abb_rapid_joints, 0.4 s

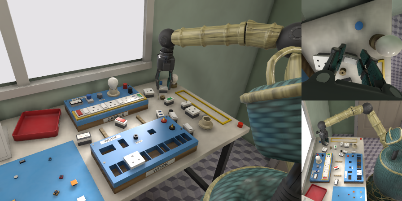R joints 142 17 43 85 -37 -77 56, 779 -57 38, 0 0 -100, -27 -96 0, 43. Torso joints 222. Camera -81 334 509, 80 -30 -52, -32 -94 5
MoveAbsJ [142.0,16.6,43.2,85.1,-36.9,-76.5,56.0], vmax, fine, tool0;
g_MoveTo 43.4;
Set_torso [222.3];

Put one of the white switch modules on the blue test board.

MoveAbsJ [144.2,17.1,47.0,85.7,-36.6,-80.2,51.6], vmax, fine, tool0;
g_MoveTo 34.9;
